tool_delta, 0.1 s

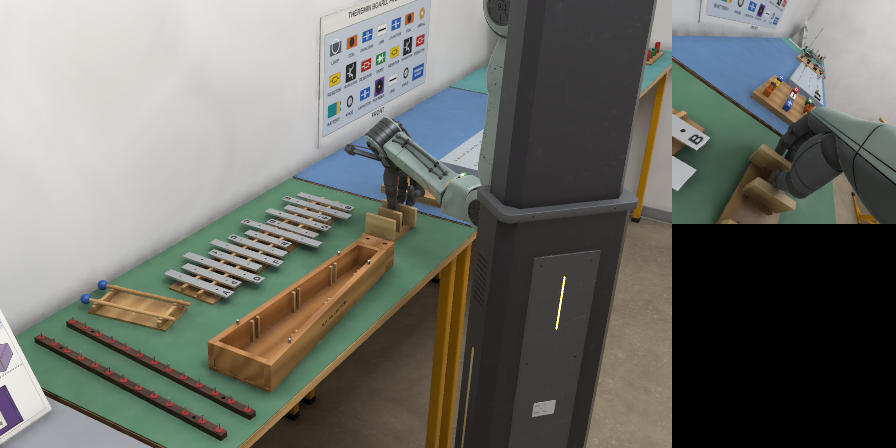R 181 945 2021, 1 100 2, 54 -2 84, 23, tips 20 35 149, 31 77 150, 8 77 150, -14 48 80. Base. Camera 994, 1 44 90, 100 -3 0

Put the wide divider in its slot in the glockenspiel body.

R500500501500500500501t500500500i499500500m500500501r500500500 B500500500
